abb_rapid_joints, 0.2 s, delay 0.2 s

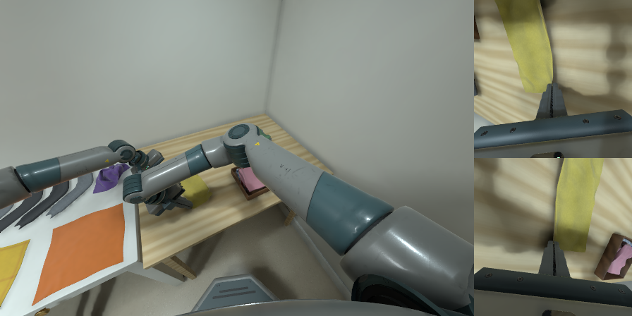R joints 79 -20 -110 80 74 -96 72, 476 163 22, 22 -36 -91, 48 -77 42, 2. L joints 71 54 -92 97 -97 50 -106, 647 270 23, 22 -36 -91, -48 77 -42, 2. Torso joints 734. Base. Camera 135 -5 659, 68 -8 -73, -11 -99 0
T_ROB_R: MoveAbsJ [79.1,-19.7,-109.7,80.1,74.1,-96.3,71.8], vmax, fine, tool0;
T_ROB_R: g_MoveTo 2.1;
T_ROB_L: MoveAbsJ [71.1,53.7,-91.8,96.9,-97.0,50.4,-106.2], vmax, fine, tool0;
T_ROB_L: g_MoveTo 2.1;
Set_torso [733.7];
Set_base [0.0,0.0,0.0];

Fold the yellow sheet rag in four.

T_ROB_R: MoveAbsJ [79.1,-20.0,-109.5,79.9,74.3,-96.6,71.9], vmax, fine, tool0;
T_ROB_R: g_MoveTo 20.1;
T_ROB_L: MoveAbsJ [71.2,53.9,-91.8,97.0,-96.8,50.5,-106.3], vmax, fine, tool0;
T_ROB_L: g_MoveTo 20.1;
Set_base [-0.1,0.1,0.0];
